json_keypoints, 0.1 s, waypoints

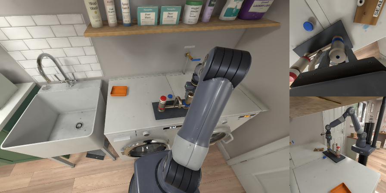R 475 -267 141, 1 -1 -100, -24 -97 0, 47. Camera 19 139 722, 66 -11 -75, -17 -99 0
{"arm": {"points": [474.2, -266.3, 261.3, 482.9, -234.3, 141.1, 466.8, -299.7, 141.4]}}

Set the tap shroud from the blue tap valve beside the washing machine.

{"arm": {"points": [473.7, -269.0, 314.3, 479.9, -241.7, 194.3, 466.7, -296.2, 194.3]}}
